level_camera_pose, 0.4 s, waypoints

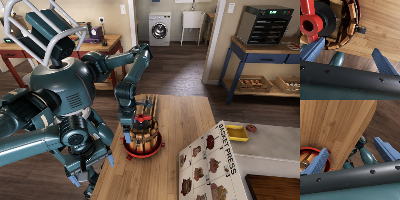R -196 500 261, 1 100 0, -83 1 -55, 106. L -96 513 458, 0 100 -1, -7 -1 -100, 110. Base. Camera 1504, -1 61 80, 100 2 0
R451625315501600500417501445106 L476628364500600499493499400110 B500500500

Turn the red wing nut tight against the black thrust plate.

L484629377500600499493499400110
